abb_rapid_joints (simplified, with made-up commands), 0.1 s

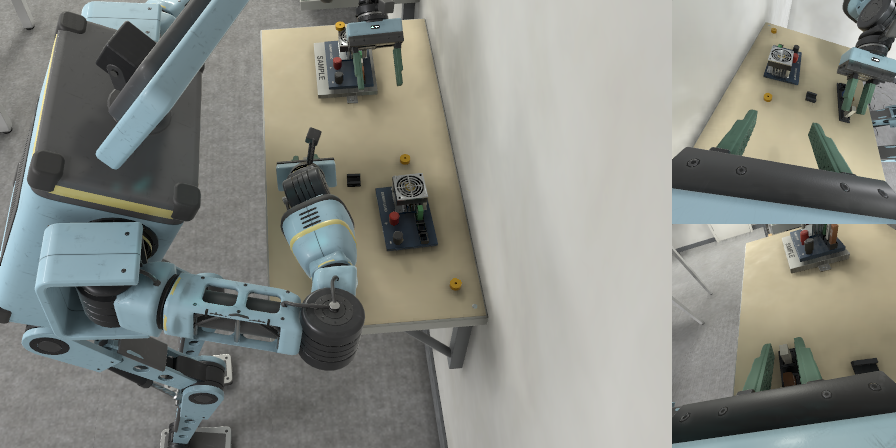R joints 112 19 -101 117 -118 28 20, 369 142 41, 0 82 -58, 100 0 0, 28. L joints 111 65 -82 90 -42 69 -73, 533 273 119, 4 -81 -58, -100 -5 0, 68. Torso joints 385. Base. Camera 386 -881 1272, 2 57 -82, 100 -8 -3
T_ROB_R: MoveAbsJ [112.2,18.7,-100.9,116.7,-117.6,27.9,19.8], v10, fine, tool0;
T_ROB_R: g_MoveTo 27.7;
T_ROB_L: MoveAbsJ [110.6,65.4,-81.8,90.1,-42.3,68.7,-72.5], v10, fine, tool0;
T_ROB_L: g_MoveTo 68.0;
Set_torso [384.8];
Set_base [0.0,0.0,0.0];

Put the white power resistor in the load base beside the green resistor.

T_ROB_R: g_MoveTo 3.0;
Set_base [0.0,0.1,0.0];
